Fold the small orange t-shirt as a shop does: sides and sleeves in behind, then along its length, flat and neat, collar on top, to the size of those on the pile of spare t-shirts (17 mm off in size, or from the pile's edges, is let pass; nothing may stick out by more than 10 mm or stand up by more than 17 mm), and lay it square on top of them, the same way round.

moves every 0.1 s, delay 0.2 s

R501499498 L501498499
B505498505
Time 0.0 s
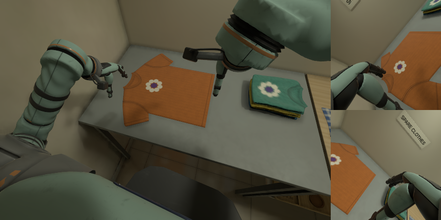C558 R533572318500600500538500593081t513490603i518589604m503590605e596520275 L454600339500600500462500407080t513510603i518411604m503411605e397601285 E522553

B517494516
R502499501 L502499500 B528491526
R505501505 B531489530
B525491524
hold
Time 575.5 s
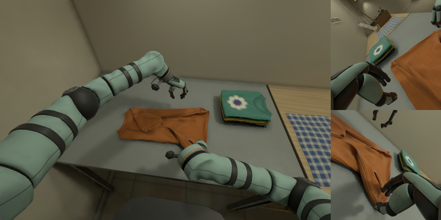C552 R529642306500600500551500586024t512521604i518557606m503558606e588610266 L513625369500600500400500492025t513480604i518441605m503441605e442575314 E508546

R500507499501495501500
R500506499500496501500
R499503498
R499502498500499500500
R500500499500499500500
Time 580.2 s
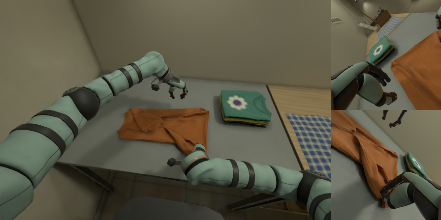C552 R528648306500600500543500590000t513542601i518546605m501543603e591606269 L513625369500600500400500492025t513480604i518441605m503441605e443575315 E508546

R500497499500499500500t505526483m502491495
R501493500500498500500
R502487502500497500500
R503483503500496500500i497476486
R504482504500495500500i497475486
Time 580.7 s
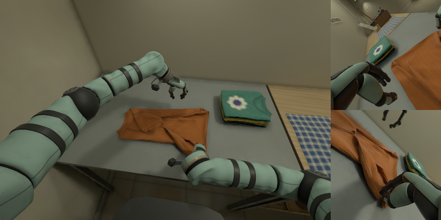C552 R529646306500600500541500591000t512542601i519545605m501543604e593605269 L513625369500600500400500492025t513480604i518441605m503441605e443575314 E508546

R504483506500494500500
R504485507499494500500
R506487509500494499500
R506490510500493500500m503490495
R507492512500492500500e514480508
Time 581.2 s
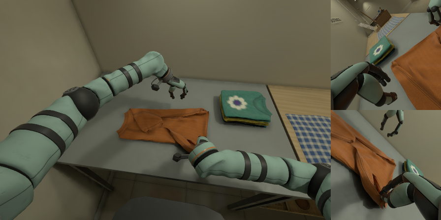C552 R531638309500600500532500595000t512542601i518545605m501543604e598598273 L513625369500600500400500492025t513480604i518441605m503441605e442575314 E508546

R508493515500491500500
R508494516500491500500
R507494517500492500500
R506496517500492500500 L499499498
R506497516500492500500
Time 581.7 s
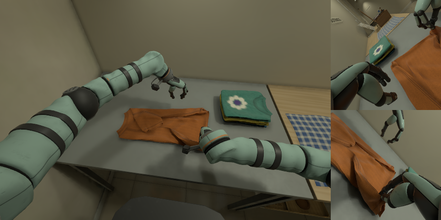C552 R535634317500600500516500599000t512542601i518545605m501543604e604588275 L513625369500600500400500492025t513480604i518441605m503441605e442575314 E508546

R504499515500493501500
R503502514501493501500
R503506513501494500500
R504509512500494500500
R503510512500494500500
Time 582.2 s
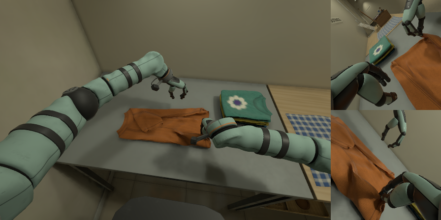C552 R538635327500600500502500600000t512543601i518545605m501543604e607585275 L513625369500600500400500492025t513480604i518441605m503441605e442575314 E508546

R503511512500495500500
R502512510500495500500t506526483
R502511508501495500500e499499501
R501509505501496500500
R501506503t506526482
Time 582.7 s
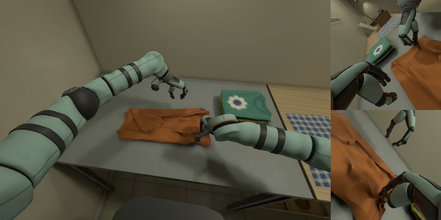C552 R540642333500600499492501600000t512543601i518545605m501543604e607584276 L513625369500600500400500492025t513480604i518441605m503441605e442575314 E508546

R500503502500499500500
hold
hold
R501499499
R502500499500501501500
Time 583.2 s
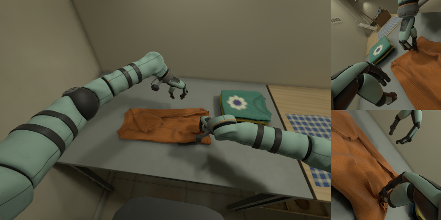C552 R540645335501600500489500599000t512543601i518545605m501543604e606585276 L513626369500600500400500492025t513480604i518441605m503441605e442575314 E508546

R502501499500502501500
R503501499500502500500
R503500499500502500500
R502500499t506526483
Rt504519489i498481490m503493496
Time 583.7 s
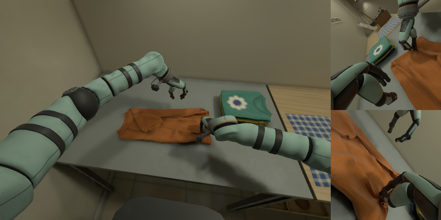C552 R541646335500600500492500600000t512543601i518545605m501543604e607586275 L513625369500600500400500492025t513480604i518441605m503441605e442575314 E508546

Rt502503499i499493497m502498499
Rt501491503i499501500m501503501
Rt501488503i499502500m501503501
Rt501487503
Rt501489502i500501499m501502500
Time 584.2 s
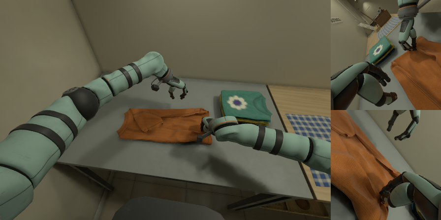C552 R542646335499600500492500600000t512539603i518547606m502546605e607586275 L513626369500600500400500492025t513480604i518441605m503441605e442575314 E508546

Rt500494501m500503500
R499498500t500498500i500503500
R499498501t500498500i500505500m500505500
R499499502t500499500i500503500m500502500
R499499503t500495500i500506500m500506500
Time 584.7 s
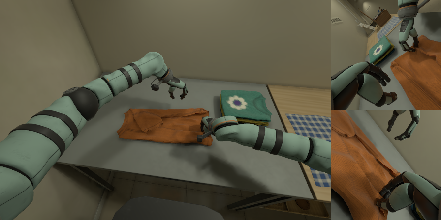C552 R542646335499600500492500600009t513528605i518549605m503550605e607586275 L513625369500600500400500492025t513480604i518441605m503441605e442575314 E508546

R500498504t500498500i500502500m500502500
R500498504t500494500i500506500m500506500
R499498505500501500500t500499500i500501500m500501500
R499498508500502500500t500496500i500504500m500504500
R500498510t500499500i500501500m500501500
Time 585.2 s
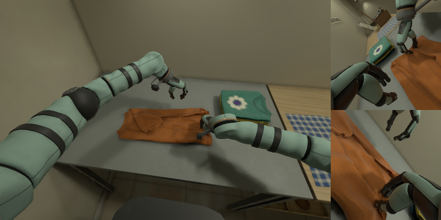C552 R542646338499600500492500600020t513523605i518556605m503556605e606585276 L513626369500600500400500492025t513480604i518441605m503441605e442575314 E508546

R500498511501501500500t500497500i500503500m500503500
R499497511501502500500
R499495510i500502500m500502500
R499493509
R499489507
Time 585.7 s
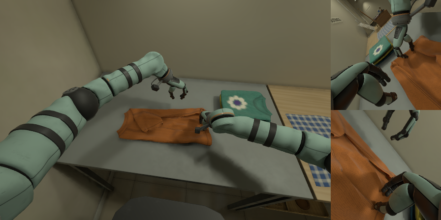C552 R541645344499600500496500600026t512520605i518559605m503559605e603585279 L513626369500600500400500492025t513480604i518441605m503441605e442575314 E508546

R499486506
R499486505
R499487504
R500490503
R500493501
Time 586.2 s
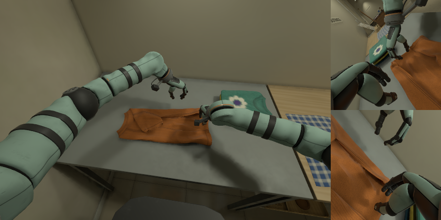C552 R541640348499600500496500600027t512520605i518559605m503560605e602582281 L513625369500600500400500492025t513480604i518441605m503441605e442575314 E508546

hold
hold
hold
R500496501 L499498499
R500494504 L498498499
R499492507500501500500e496493507 L496497499
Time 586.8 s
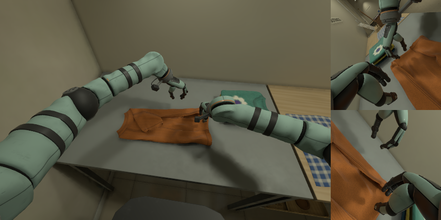C552 R541638349499600500496500600027t512520605i518559605m503560605e602581282 L513626369500600500400500492025t513480604i518441605m503441605e442575314 E508546

R499491509 L495497499
R500491512500501499500 L494498499
R499492514500502499500i500499500m500499500 L493498499
R499494514 L492497500
R500496514500502500500t500501500 L492497500
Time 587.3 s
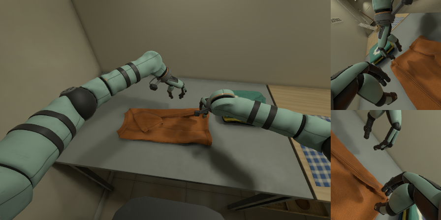C552 R541634355500600500498500600027t512520605i518559605m503560605e599578285 L510625369500600500400500492025t513480604i518441605m503441605e440575314 E508546

R499499515500503500500 L493497499
R499502516501504500500i500499500m500499500 L493497499
R499505513501505500500 L493498500
R499508508501505500500 L493498500
R500510504501504500500 L494497499
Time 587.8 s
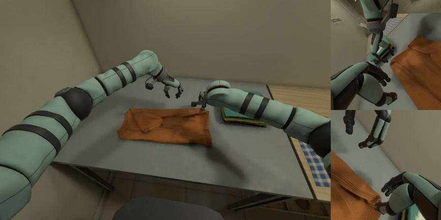C552 R541635363500600499503501600025t513521605i518558605m503558605e593578289 L506624370500600500400500492025t513480604i518441605m503441605e437575314 E508546

R500511501 L494497499
R500511498500502500500 L495497499
R500510498 L496498499
R500507499 L497498499
R500504499 L498498499
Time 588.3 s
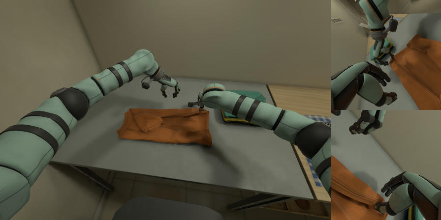C552 R541641365500600500509500600025t513521605i518558605m503558605e590582289 L504624370500600500400500493025t513480604i518441605m503441605e435575314 E508546

R500501499500501499500
hold
hold
R500499498t500501500
R500500498501500501500t500503500i500498500m500498500
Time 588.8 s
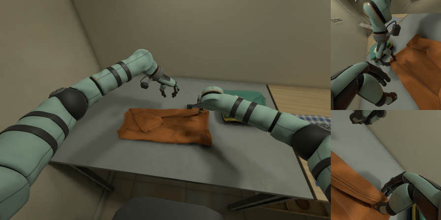C552 R541643365501600499510501599025t513521605i518558605m503558605e589582289 L503624370500600500400500492025t513480604i518441605m503441605e434575314 E508546

R500501498t501510498i500494499m500497499
Rt502521493i500487496m500493497
R500500497t504531486i499480493m501489496
R500499497500499500500t504529485i499481492m501489496
R500499497i499485493m500491497
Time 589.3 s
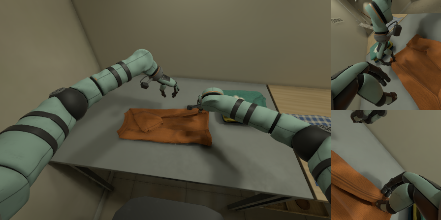C552 R541644365500600500510500599005t514534602i518549603m503553604e589583288 L503624370500600500400500492025t513480604i518441605m503441605e434575314 E508546

Rt503516491i499484493m500493498
R500498497t503516491i500483492m500492498
R499498496t504516490i500482491m501492497
R499498496t504518489i498482491m500491496
Ri499481491
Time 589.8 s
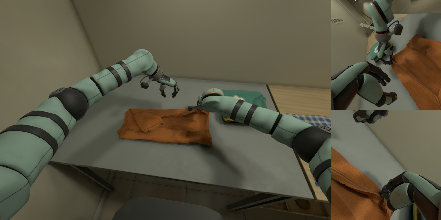C552 R541644364500600500509500600000t513544598i518546603m504546603e590583288 L503624370500600500400500492025t513480604i518441605m503441605e434575314 E508546

R500498498
Rt505519488i499481490m502491496
Ri499481490
hold
Rt504520487i499480489
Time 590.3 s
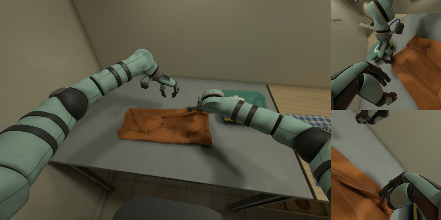C552 R541644363500600500509500600000t512545599i517545604m503545603e590583288 L503624370500600500400500492025t513480604i518441605m503441605e434575314 E508546

Rt504520487m500490495
hold
Ri498479489
hold
R500497498
R500495496t504521486
R501494494m499490494
R501494493500501500500
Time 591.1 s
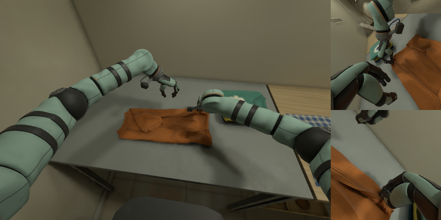C552 R541644363500600500509500600000t514545599i519545604m505545604e591583287 L503624370500600500400500492025t513480604i518441605m503441605e434575314 E508546

R501495492m500489494
R500497490i498480489e504498499
R500499490
R500501491
R499502491t503522485i497478487
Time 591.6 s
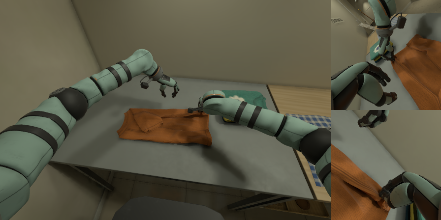C552 R541642359500600500510500599000t515544600i519545605m506545605e594583286 L503624370500600500400500492025t513480604i518441605m503441605e434575314 E508546

R500502493i498477487
R499502495
R499501496
hold
hold
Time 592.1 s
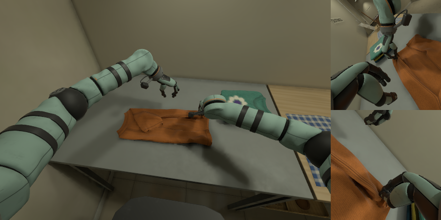C552 R541644356500600500510500599000t515544600i519546605m507545605e595584285 L503624370500600500400500492025t513480604i518441605m503441605e434575314 E508546

hold
R500500498
R501501497
R501501496
R500501495
R500501495
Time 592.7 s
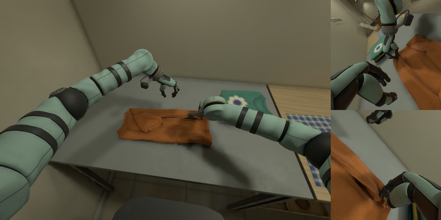C552 R541645355500600500510500599000t515544600i518546605m507545605e596585284 L503624370500600500400500492025t513480604i518441605m503441605e434575314 E508546

Rt503522486i497478488
R500500497t502515491i498483491m497491495
R500499497t499499500i499495497m497497498
R500499497t499486504i499503500m498503500
R500499496t500484505i500504501m499504501
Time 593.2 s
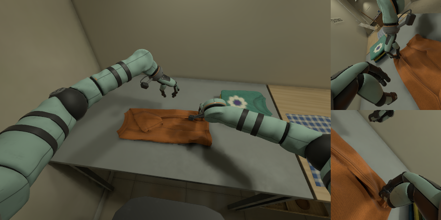C552 R541646353500600500510500599000t514544600i518545605m505545605e596585283 L503624370500600500400500492025t513480604i518441605m503441605e434575314 E508546

R500498495t499478505i500506501m499509501
R500498495t500487503i500503501m499505501
R499498495t500491501i499507500m500509500
R500498495t500499500i499502500m500502500
R501499495t500496500i500506500m500506500
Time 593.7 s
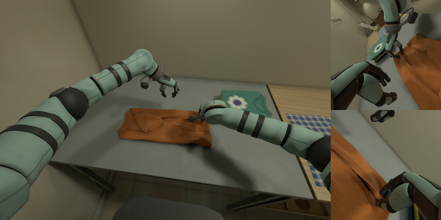C552 R541646351500600500510500599015t513524605i518551606m503552605e597586283 L503624370500600500400500492025t513480604i518441605m503441605e434575314 E508546

R502498494t500500499i500502500m500501500
R505497493t500497500i500504500m500503500
R507496493
R505494495500499500500
R503492497500498500500
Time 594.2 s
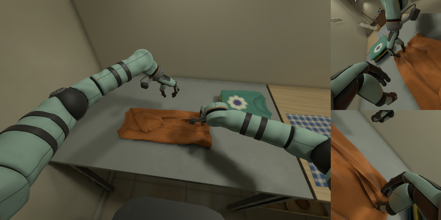C552 R543645349500600500510500599023t513522605i518557606m503557605e600585281 L503624370500600500400500492025t513480604i518441605m503441605e434575314 E508546

R502489498t500499500
R502487498500499500500
R501487498500498500500
R500488498
R500490499e501492503
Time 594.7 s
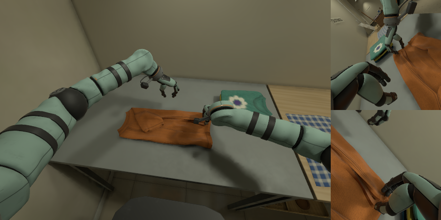C552 R545641348500600500508500600025t513520605i518558606m503558605e603583280 L503624370500600500400500492025t513480604i518441605m503441605e434575314 E508546

R500493499
R500496499
hold
hold
R500497498500497500500i500501500m500501500
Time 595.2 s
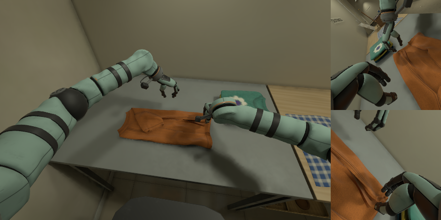C552 R545638348500600500507500600025t513520605i518558606m503558605e604581281 L503624370500600500400500492025t513480604i518441605m503441605e435575314 E508546

R501496496500495500500t500499500
R502495494500493500500
R503494492500490500500
R503493490500487500500
R503493488500485500500t500499500i500501500m500501500
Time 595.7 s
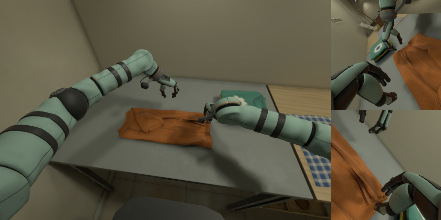C552 R546636346500600500495500600027t513520605i518559606m503559605e607579279 L503624370500600500400500492025t513480604i518441605m503441605e435575314 E508546

R503493488500484500500
R503493488500484500500
R503494488500484500500
R503495488499485500500t500499500
R502496488499485500500
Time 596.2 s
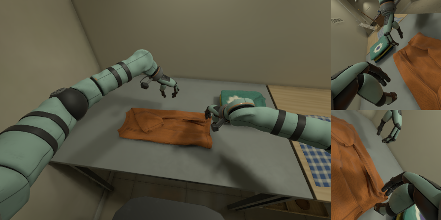C552 R547633340500600501466499594029t512519605i518560606m503560605e614573274 L503624370500600500400500492025t513480604i518441605m503441605e434575314 E508546

R502497488500484500500i500501500m500501500
R502497487500484500500
R501498487500485500500t500499500
R501498487499485500500
R502498487499484500500t500498500i500501500m500501500
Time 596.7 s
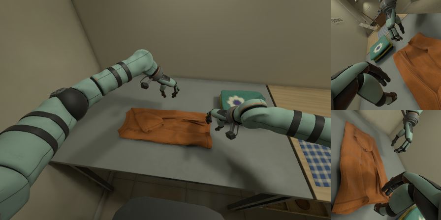C552 R549632333500600501440500580030t512518605i518561606m503561605e619568271 L503624370500600500400500492025t513480604i518441605m503441605e434575314 E508546

R501499486500484500500
R501499486500484500500
R501499486499484500500
R501499486499485500500i500501500m500501500
R500499486500485500500
